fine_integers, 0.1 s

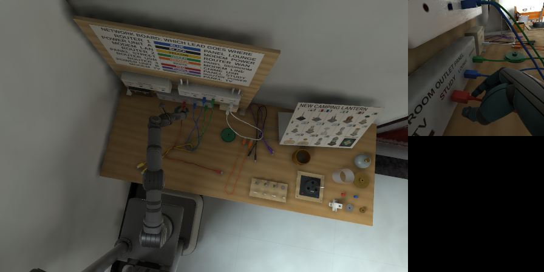R 706 8 70, 76 0 -65, -8 -99 -10, 12, tips 12 23 104, 13 58 105, 5 37 60. Base. Camera 322 -166 1356, 19 2 -98, 18 -98 1
70601,847,7011,-27982,1802,-12907,1206,1235,2268,10427,1256,5759,10504,546,3710,5980,0,0,0

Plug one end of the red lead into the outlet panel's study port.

67385,819,8055,-27988,1804,-12901,1518,1248,2006,10497,1256,5859,10504,545,3686,6191,-15,-5,1
